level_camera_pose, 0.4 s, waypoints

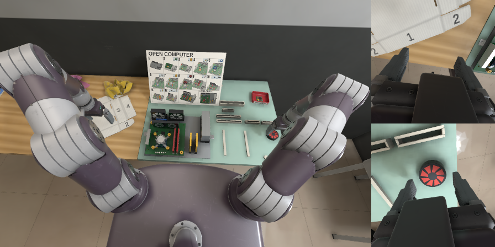R 481 771 371, -1 100 -1, 100 1 -6, 76. L -402 659 382, 0 100 1, 100 0 -5, 94. Base. Camera 812, 0 88 48, 100 0 0
R620693343499600499600501494076 L400665346500600501600500495094 B500500500

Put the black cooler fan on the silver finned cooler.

R620701343
